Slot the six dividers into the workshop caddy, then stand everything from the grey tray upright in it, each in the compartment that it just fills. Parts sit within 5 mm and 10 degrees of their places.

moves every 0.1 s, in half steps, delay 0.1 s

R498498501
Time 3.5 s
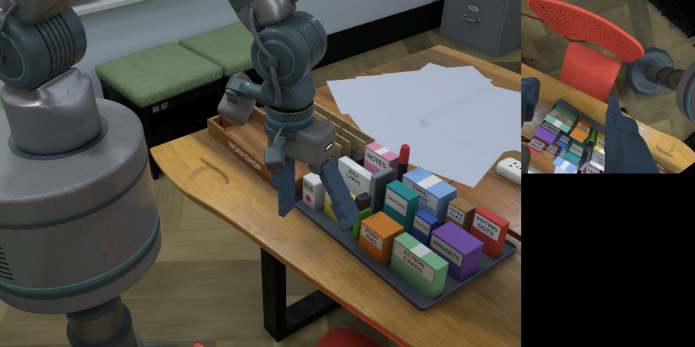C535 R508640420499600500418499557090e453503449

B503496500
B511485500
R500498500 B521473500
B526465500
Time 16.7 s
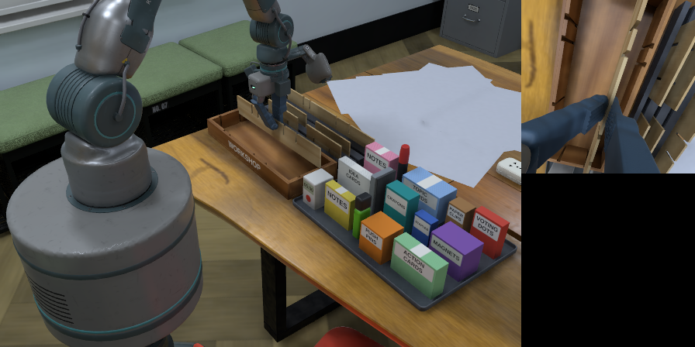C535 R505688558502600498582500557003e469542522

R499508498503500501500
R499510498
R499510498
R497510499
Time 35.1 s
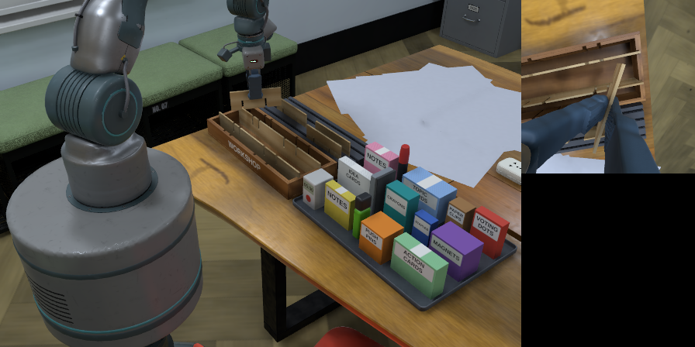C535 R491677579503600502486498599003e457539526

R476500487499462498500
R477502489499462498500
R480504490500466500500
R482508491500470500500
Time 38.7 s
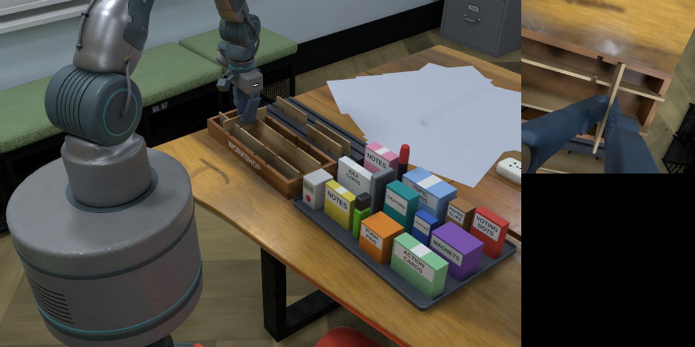C535 R484693576499600500444499583003e460546534

R499508498
R499508498
R499508498
R499510498
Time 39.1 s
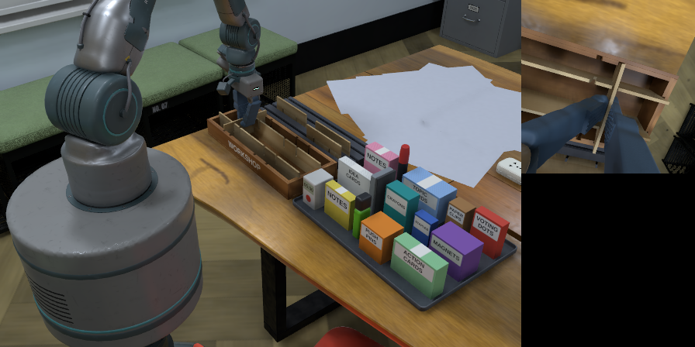C535 R484695576499600500444499583003e461548535

hold
R499498498
hold
hold
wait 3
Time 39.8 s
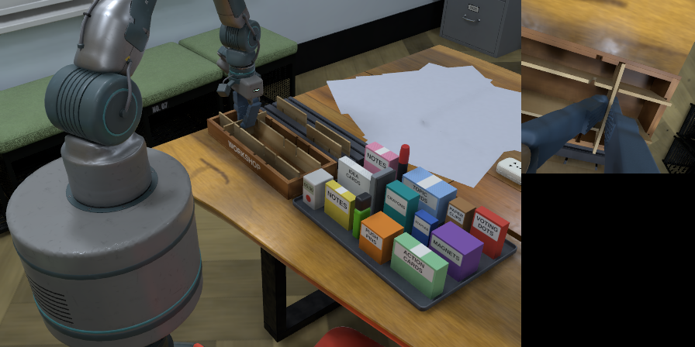C535 R484696576499600500444499583002e461548535

R499498498500500500510
R500498500500500500504
hold
hold
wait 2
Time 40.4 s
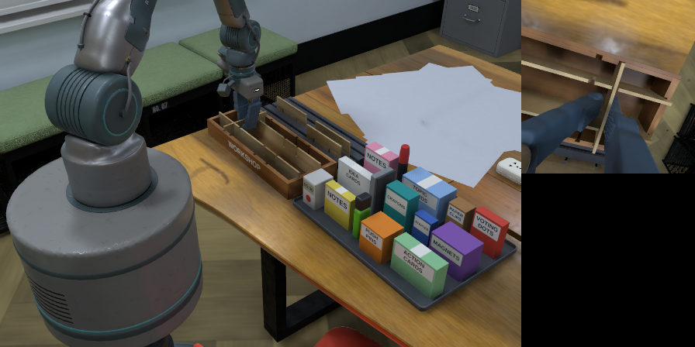C535 R484696576499600500444499583010e461548535

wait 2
R497484499
R497468499
R497454499
R500444500500504500500
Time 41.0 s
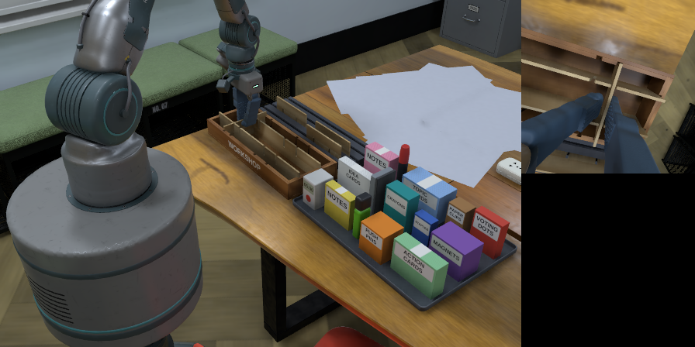C535 R484691576499600500444499583010e459545533

R507432502500510500500
R513426506500518500500
R520438508500528500500
R525456510500534500500
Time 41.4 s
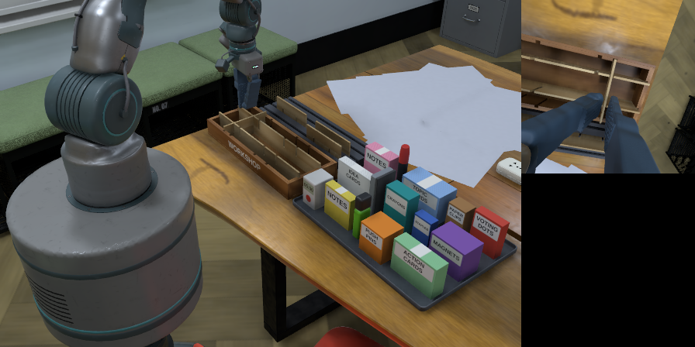C535 R486679577500600500451499587010e457540527

R528476514500538500500
R528490514500540500500
R527502512500542500500
R527508512500540500500
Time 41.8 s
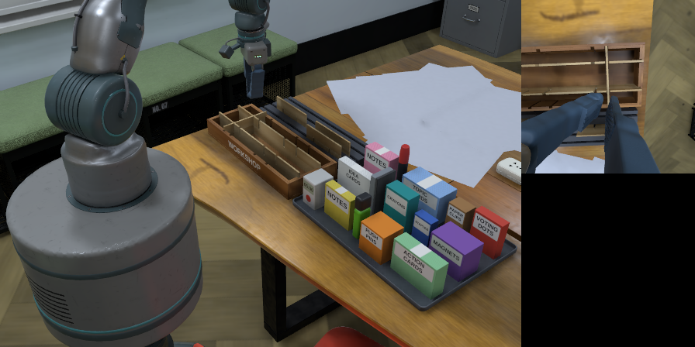C535 R492675580500600500477500597010e457539525

R527510512500540500500
R528510514499540498500
R528510514499540498500
R528510514500540500500
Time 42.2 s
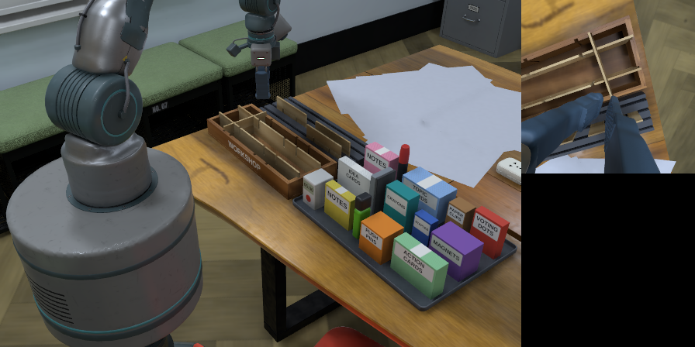C535 R497678583500600500506500600010e461542528

R527510512500540500500
R527512512502540499500
R528510514501540497500
R528510514499540498500
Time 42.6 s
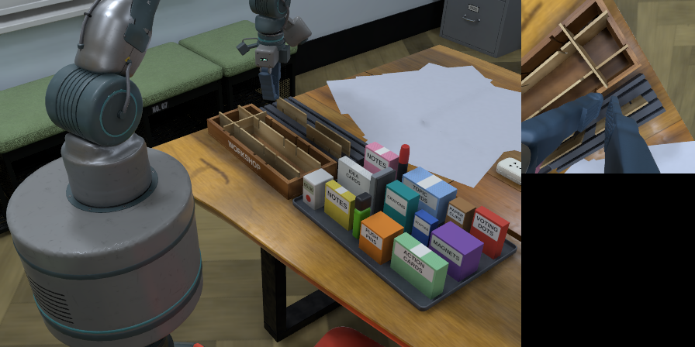C535 R504681586500600500537500593010e466547532

R526510514500540500500
R527512512502540499500
R527510512502540499500
R527510512499540498500
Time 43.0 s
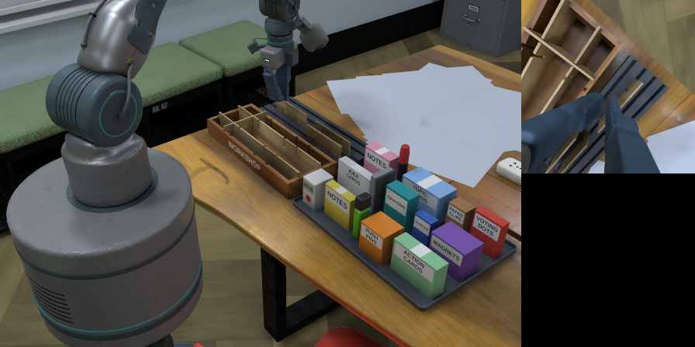C535 R509683588500600500559500581010e468550534

R526510514499540498500
R525510512500538500500
R520506510502528499500
R515504505502520499500
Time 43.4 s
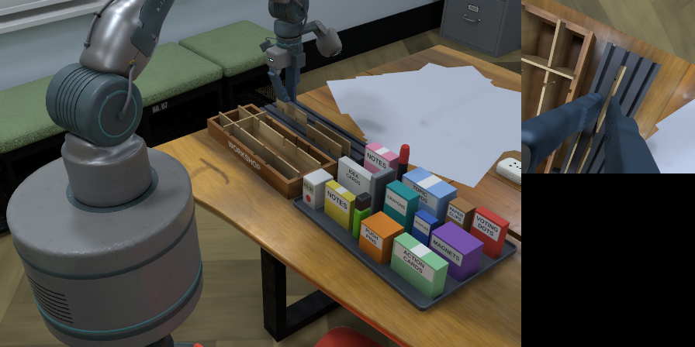C535 R515686592500600499580500560010e473556536

hold
hold
R499498498499500498500
hold
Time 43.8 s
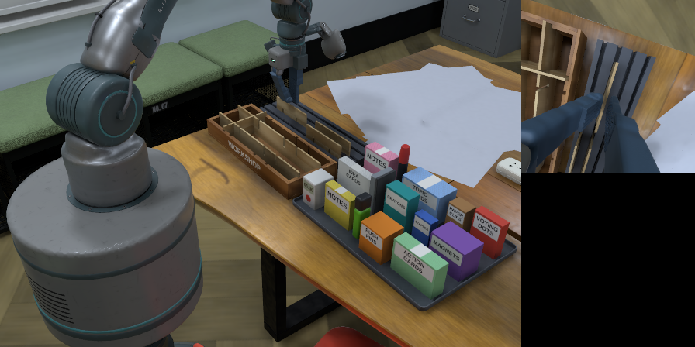C535 R516686592500600500583500556010e473556536

hold
R497508499
R496520499
R497534499498500501500
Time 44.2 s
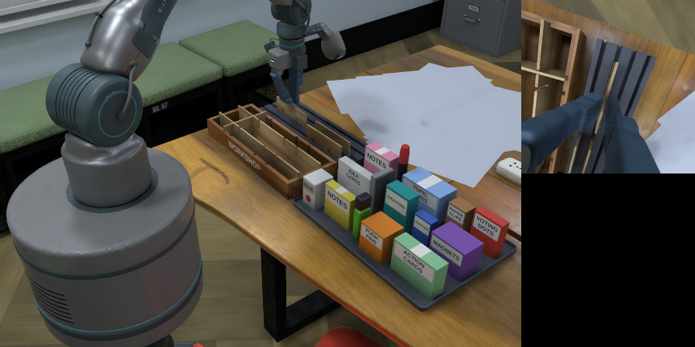C535 R516687592501600499583500556010e473556537

R497536499
R497530497
R494520496
R497510497
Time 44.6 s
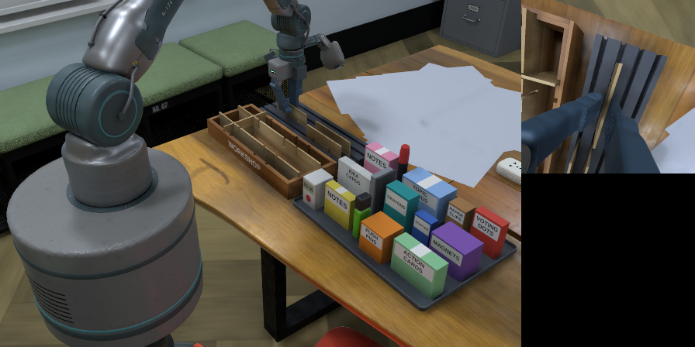C535 R516694592501600498583500556010e475561539

hold
hold
R499496498500500500490
hold
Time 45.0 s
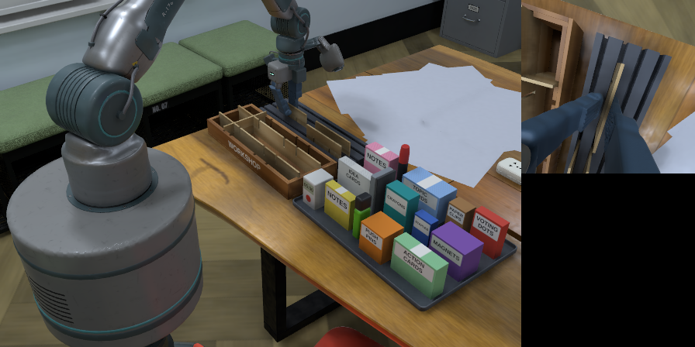C535 R515696592501600499583500556010e475561540

hold
R497498499
hold
hold
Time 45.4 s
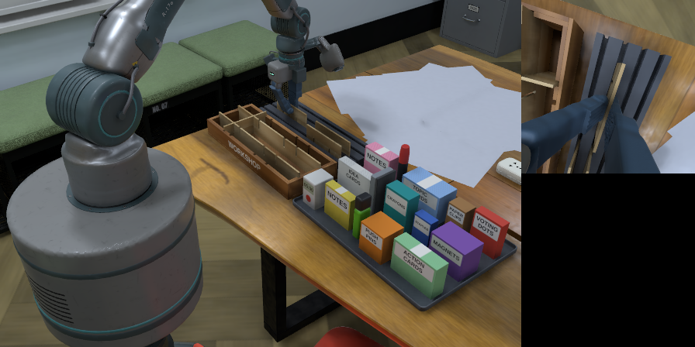C535 R515695592501600498583500556003e475561540

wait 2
R499484498
R497468499502498499500
R494446496502492499500
R490434491500486500500
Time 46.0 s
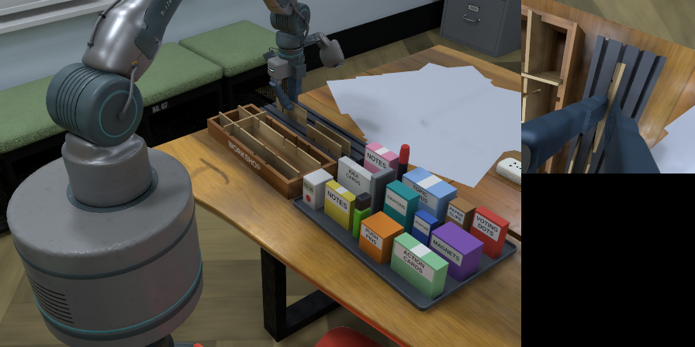C535 R515692592501600499582500557003e474559539

R485434486500476500500
R480444484500468500500
R474460481500464500500
R474474481500462500500
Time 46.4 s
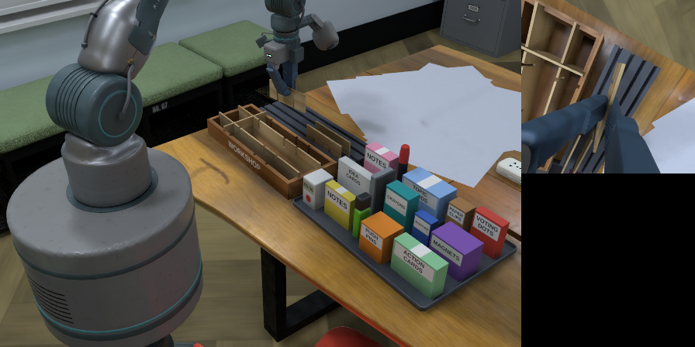C535 R511679589501600500568499573003e468549532

R476486479500462500500
R476492481500462500500
R476496479499462498500
R474496479499462498500
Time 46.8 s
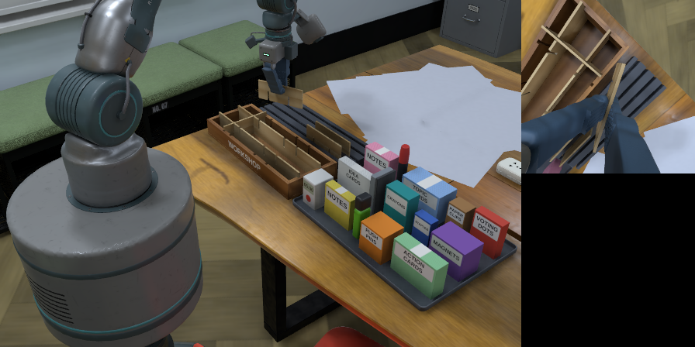C535 R507677585501600500549499587003e466546530

R476496479502462499500
R476496481500462500500
R476498481500462500500
R474498481499462498500
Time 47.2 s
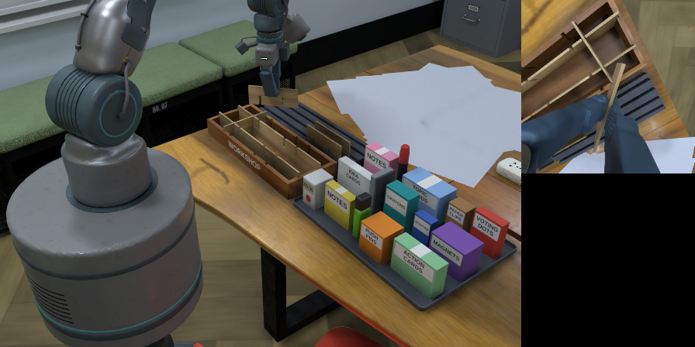C535 R503677581502600501523498597003e463543527

R474498479501462497500
R476496479501462497500
R476498479499462498500
R476496481499462498500
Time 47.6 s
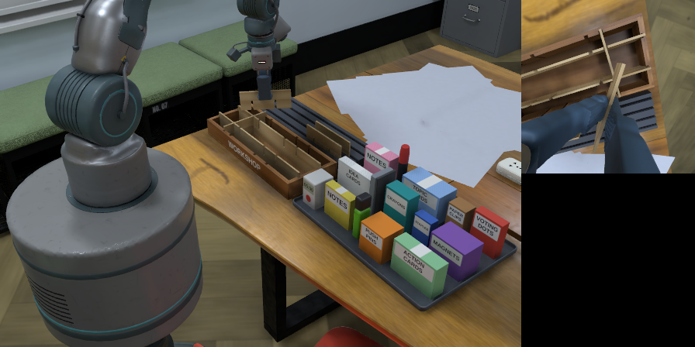C535 R497677577503600502492498600003e460539525

R474498481499462498500
R476498481499462498500
R476500479499462498500
R476502481500464500500
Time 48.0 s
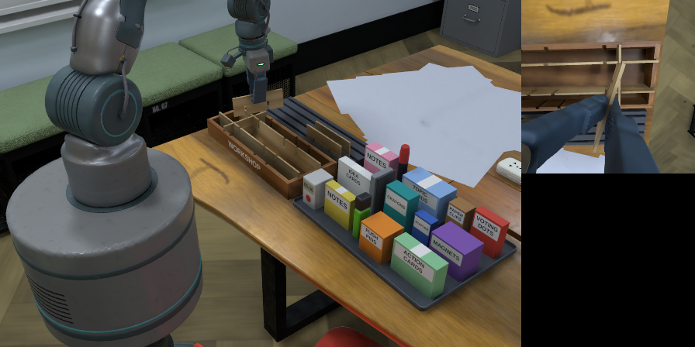C535 R493677574504600503469499595003e458538523

R477506483500466500500
R481508483499470498500
R485512488499478498500
R490514491499486498500
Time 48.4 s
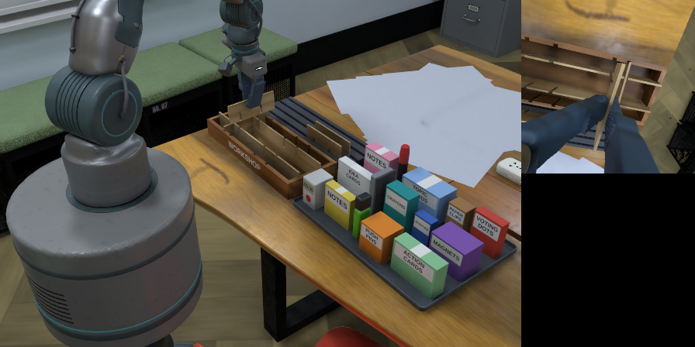C535 R489679570504600504447499585003e456536522

R494510496500492500500
hold
hold
hold
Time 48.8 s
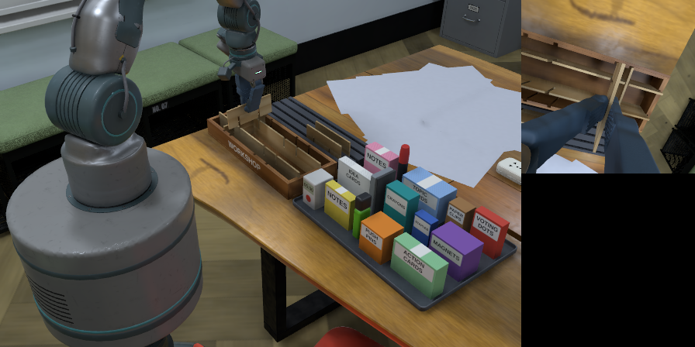C535 R488681570504600504443499582003e456537523

R499500498
R499504498
R501506497
R501508497
R499510498
